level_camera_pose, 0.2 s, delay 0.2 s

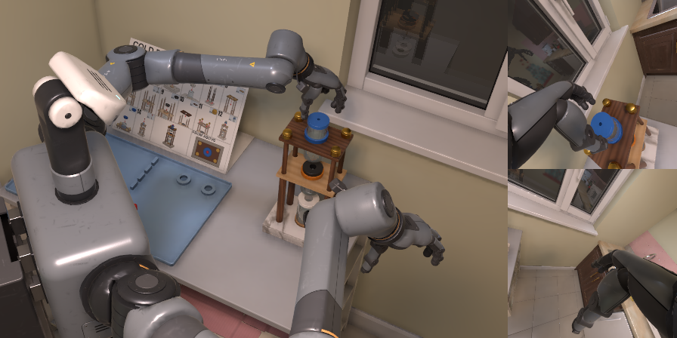R 284 980 733, 0 100 0, 92 0 40, 96, tips 17 -13 122, 29 106 123, 6 107 125, -18 107 121. L 197 1088 1245, 0 100 -1, -91 0 -41, 68, tips 16 -4 124, 27 -89 125, 6 -89 125, -13 -41 65. Base. Camera 2315, 2 72 69, 100 -3 0
R571745433500600500592500540096t500500500i500500500m500500500r500500500 L549772561500600499409500459068t500500500i500500500m500500500r500500500 B500500500

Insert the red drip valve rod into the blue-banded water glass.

L545771561500600499407499465043t500486500i499514500m500514500r500501501
